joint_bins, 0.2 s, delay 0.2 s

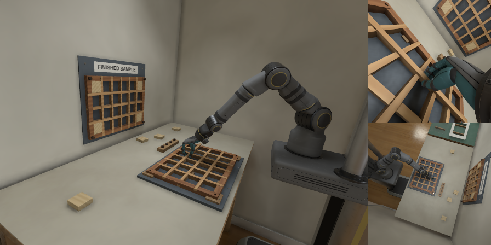R joints -38 48 -24 102 -27 -3 51, 554 133 835, 1 -3 -100, 100 4 1, 7, tips 13 30 105, 20 50 105, 5 49 105. Torso joints 581. Base. Camera 247 910 1236, 39 -88 -27, -90 -43 9

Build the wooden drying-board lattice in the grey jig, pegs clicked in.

128 128 128 128 129 127 128 0 128 128 128 128 128 128 128 128 128 128 128 128 128
